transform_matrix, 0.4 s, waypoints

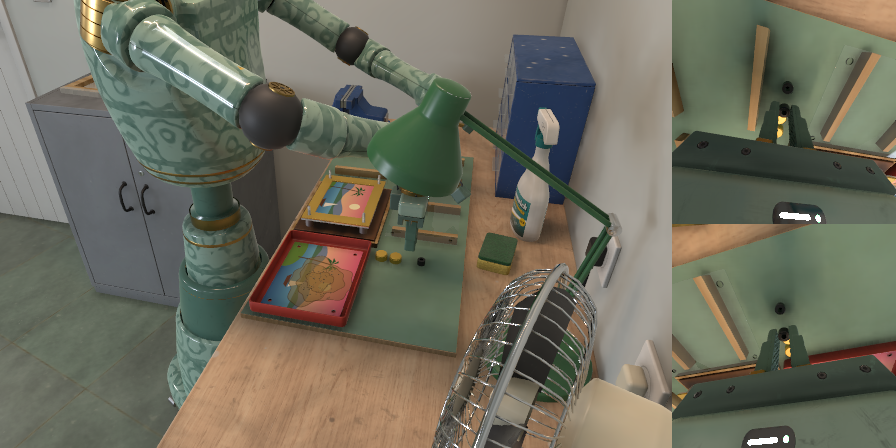R 510 -143 946, -1 1 -100, 0 -100 -1, 15. L 509 155 933, 0 -1 -100, 0 -100 1, 15. Base. Camera 584 -968 1534, -22 80 -56, 97 26 -1
right matrix: 1.000 0.002 -0.010 0.510 0.002 -1.000 0.013 -0.143 -0.010 -0.013 -1.000 0.946; gripper: 0.015
left matrix: 1.000 0.003 0.004 0.509 0.003 -1.000 -0.008 0.155 0.004 0.008 -1.000 0.933; gripper: 0.015
base: 0.000 0.000 0.000

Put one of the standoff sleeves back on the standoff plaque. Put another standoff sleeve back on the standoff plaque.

right matrix: 1.000 0.002 -0.014 0.439 0.002 -1.000 0.012 -0.123 -0.014 -0.012 -1.000 0.982; gripper: 0.009
left matrix: 1.000 0.004 0.002 0.487 0.004 -1.000 -0.008 0.142 0.002 0.008 -1.000 0.980; gripper: 0.009
